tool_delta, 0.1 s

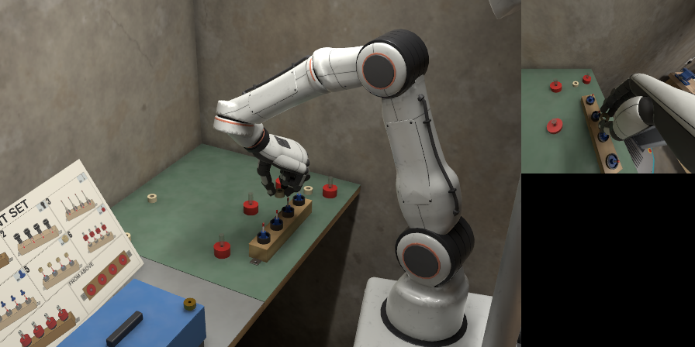R 44 819 1368, -7 98 20, 95 0 31, 18, tips 21 46 177, 33 84 179, 9 85 178, -14 60 83, -31 58 76. Base. Camera 959, 0 49 87, 100 1 0

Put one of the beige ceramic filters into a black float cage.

R459466492501499497486t500506499i499497499m500497499r500500500l501500500 B500500500
